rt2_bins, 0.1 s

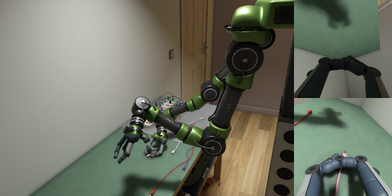R 544 165 819, 17 85 -49, 94 1 34, 0, tips 0 -17 146, 12 -22 97, -12 20 146. L 479 494 1039, 28 57 -77, -75 63 19, 0, tips 0 18 145, 12 21 97, -12 -20 147. Base. Camera -52 1080 1624, 50 -78 -39, -85 -52 -7

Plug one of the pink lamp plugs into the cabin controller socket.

0 128 128 128 128 128 128 255 128 143 125 128 128 128 128 126 126 128 128 128 128 128 128 254 128 128 128 128 128 128 128 128 128 128 128 128
